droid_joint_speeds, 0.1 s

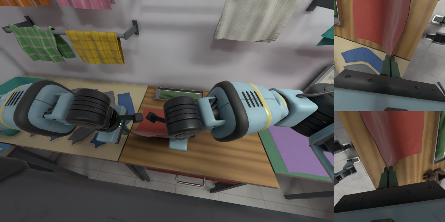R joints 113 14 -90 121 70 -97 17, 392 -4 922, 30 -2 -95, 95 -2 30, 2. L joints 102 54 -79 141 68 -96 -6, 387 200 921, 29 1 -96, -96 1 -29, 2. Torso joints 406. Base. Head 8 50. Camera 190 11 1307, 64 9 -77, 14 -99 0

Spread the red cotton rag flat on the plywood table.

[-0.20, -0.03, -0.03, -0.08, 0.18, 0.04, -0.03, 1.00, -0.19, 0.03, -0.06, -0.02, 0.13, 0.10, -0.02, 1.00, 0.000, 0.000, 0.000, 0.00, 0.00, 0.00]
